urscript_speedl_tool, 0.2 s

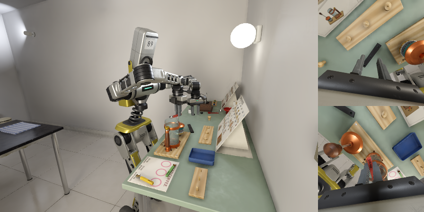R 108 309 947, 0 100 0, 63 0 -78, 11. L 258 372 1132, 0 100 1, -94 0 -33, 35. Base. Camera 1314, -1 26 97, 100 5 0

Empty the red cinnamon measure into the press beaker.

speedl(in_tool([-0.006, 0.004, -0.001, -0.01, -0.01, -0.02]), a=5) # right
rq_move(236) # right
speedl(in_tool([0.000, 0.000, 0.000, 0.00, 0.00, 0.00]), a=5) # left
rq_move(174) # left
set_base([0.000, 0.000, 0.00])
